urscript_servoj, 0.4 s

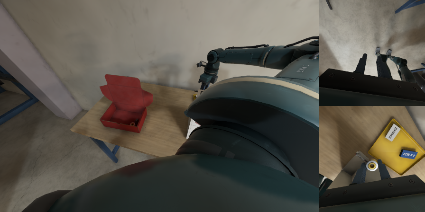R joints 61 108 -79 93 97 -73 -11, 255 -630 194, -1 -1 -100, -8 -100 2, 34. L joints 88 83 -102 128 81 -78 46, 324 337 173, 0 -1 -100, 0 -100 1, 29. Torso joints 474. Base. Head -46 46. Camera 85 -58 603, 48 -50 -72, -72 -69 0
servoj([1.0636, 1.8814, -1.3870, 1.6144, 1.6962, -1.2683, -0.1928]) # right
rq_move(177) # right
servoj([1.5298, 1.4529, -1.7855, 2.2353, 1.4122, -1.3700, 0.7971]) # left
rq_move(189) # left
set_torso([0.474])
set_base([0.000, 0.000, 0.0000])
set_head([-0.8039, 0.8030])

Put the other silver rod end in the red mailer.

servoj([1.0699, 1.7521, -1.2738, 1.8685, 1.5946, -1.3610, 0.2738]) # right
rq_move(189) # right
servoj([1.6387, 1.4507, -1.8925, 2.2363, 1.4235, -1.3626, 0.7978]) # left
set_torso([0.472])
set_base([0.000, 0.000, -0.0001])
set_head([-0.8025, 0.8031])
